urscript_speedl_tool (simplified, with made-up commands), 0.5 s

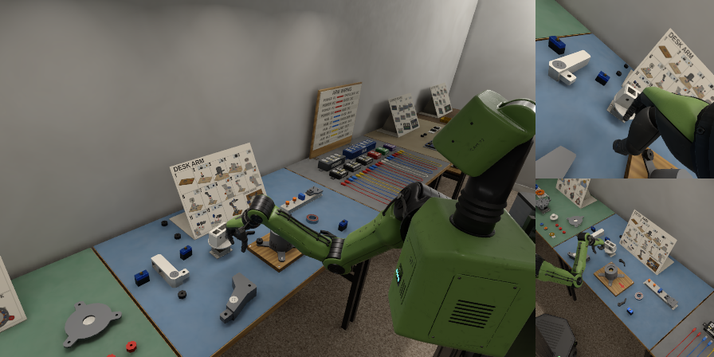R -59 727 888, 7 100 5, -72 2 70, 25, tips 15 19 125, 15 75 126, 6 43 74, -10 40 66. Base. Camera 826, 3 46 89, 100 -6 0

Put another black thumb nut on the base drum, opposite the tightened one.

speedl(in_tool([0.224, 0.074, 0.001, -0.06, 0.14, -0.49]), a=5)
rq_move(185)
set_thumb([0.000, 0.000, 0.000])
set_index([0.000, 0.000, 0.000])
set_middle([0.000, 0.000, 0.000])
set_ring([0.000, 0.000, 0.000])
set_base([0.000, 0.000, 0.000])
